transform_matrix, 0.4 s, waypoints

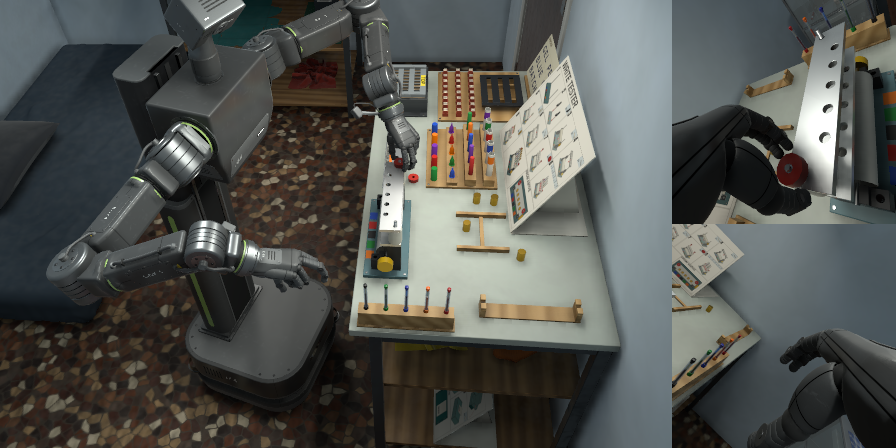R 442 -373 292, 31 14 -94, 85 40 34, 71, tips 13 -3 105, 20 81 105, 5 81 106, -8 34 56, -18 33 50. L 467 136 175, 0 0 -100, -83 56 0, 40, tips 13 -12 105, 20 -65 105, 6 -65 106, -9 -34 55, -18 -33 50. Base. Camera 831 -979 1190, -31 62 -72, 92 38 -7
right matrix: -0.422 0.852 0.309 0.442 0.907 0.397 0.142 -0.373 -0.001 0.340 -0.940 0.292; gripper: 0.071; thumb: 0.013 -0.003 0.105; index: 0.020 0.081 0.105; middle: 0.005 0.081 0.106; ring: -0.008 0.034 0.056; little: -0.018 0.033 0.050
left matrix: -0.559 -0.829 0.002 0.467 -0.829 0.559 0.000 0.136 -0.001 -0.001 -1.000 0.175; gripper: 0.040; thumb: 0.013 -0.012 0.105; index: 0.020 -0.065 0.105; middle: 0.006 -0.065 0.106; ring: -0.009 -0.034 0.055; little: -0.018 -0.033 0.050
base: 0.000 0.000 0.000

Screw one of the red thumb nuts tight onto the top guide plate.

right matrix: -0.422 0.852 0.309 0.442 0.907 0.397 0.143 -0.373 -0.001 0.340 -0.940 0.291; gripper: 0.072; index: 0.020 0.082 0.106; middle: 0.005 0.082 0.106; little: -0.017 0.033 0.050
left matrix: -0.559 -0.829 0.002 0.492 -0.829 0.559 0.000 0.137 -0.001 -0.001 -1.000 0.175; little: -0.018 -0.033 0.051
